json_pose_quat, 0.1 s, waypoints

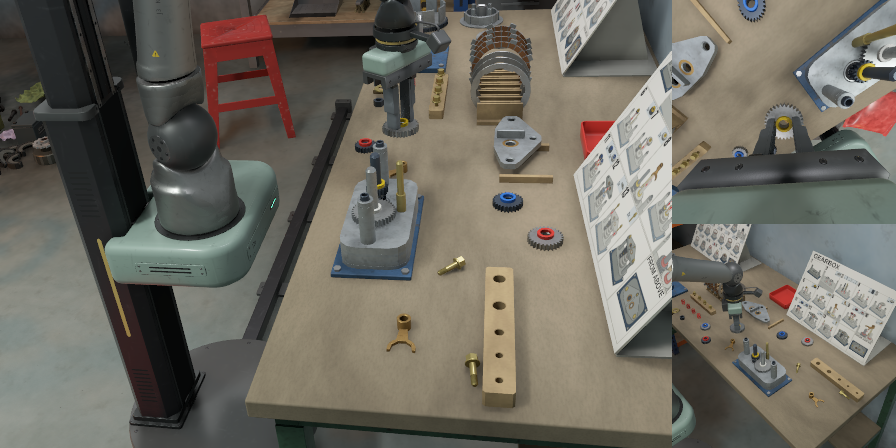R 411 13 119, 1 1 -100, -55 -83 -1, 23. Camera 550 -1071 638, -20 81 -55, 98 18 -9
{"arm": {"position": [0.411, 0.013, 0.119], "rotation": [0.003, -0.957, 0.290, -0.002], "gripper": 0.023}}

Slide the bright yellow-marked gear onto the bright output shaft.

{"arm": {"position": [0.404, -0.046, 0.154], "rotation": [0.001, -0.951, 0.308, -0.002], "gripper": 0.000}}
